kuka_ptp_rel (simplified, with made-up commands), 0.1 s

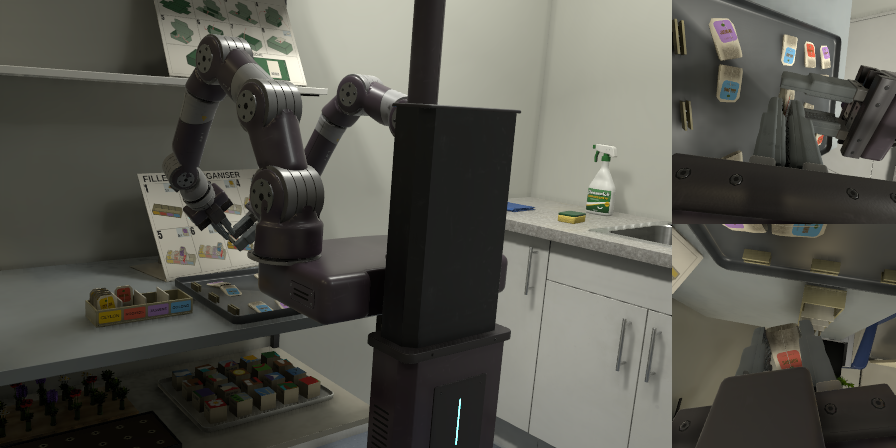R joints -12 31 30 87 83 43 18, 497 61 138, 16 73 -66, -94 -9 -32, 30. L joints 8 22 26 105 81 44 101, 484 94 166, 32 -65 -69, -14 -75 64, 7. Torso joints 694. Base. Camera -887 774 475, 79 -58 -18, -58 -81 5

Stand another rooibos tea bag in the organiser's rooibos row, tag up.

R: GRIP(27.5)
L: GRIP(0.0)
